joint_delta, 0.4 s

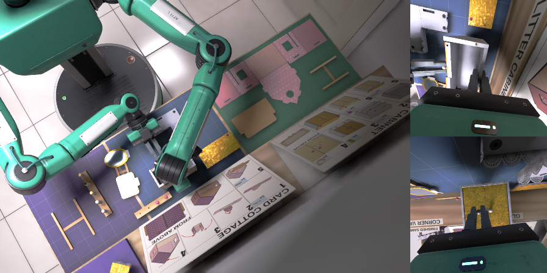R joints 87 2 -112 107 -159 96 111, 579 91 76, 90 0 -44, -4 100 -8, 10. L joints 86 24 -81 78 -96 96 -37, 684 110 125, 0 0 -100, 100 0 0, 5. Torso joints 564. Base. Camera 821 137 1288, -17 10 -98, 53 85 0

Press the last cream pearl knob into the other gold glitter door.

R530484477479518476571490 L504499502500503505500495 T495 B500500500
